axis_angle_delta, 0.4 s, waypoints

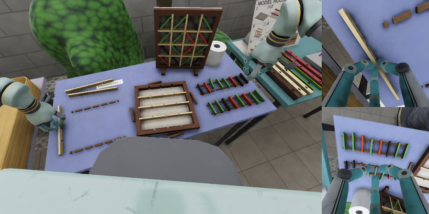R 552 -347 178, 0 0 -100, 0 100 0, 20, tips 0 -18 147, 16 9 146, -16 9 146. L 333 495 22, 0 0 -100, 47 -88 0, 2, tips 0 11 146, 6 -6 144, -4 -6 145. Base. Camera 95 6 598, 54 4 -84, 7 -100 0

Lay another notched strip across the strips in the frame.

right position: 0.0 0.0 0.0; rotation: 0.98 0.21 0.00 0.1; gripper: 2.0; thumb: 0.0 0.1 -0.1; index: 0.0 0.0 0.0; middle: 0.0 0.0 0.0
left position: 0.0 0.0 0.6; gripper: 2.6; thumb: 0.0 -2.6 -1.7; index: -2.6 1.7 -2.3; middle: 2.7 1.9 -2.6
base: 0.0 0.0 0.0
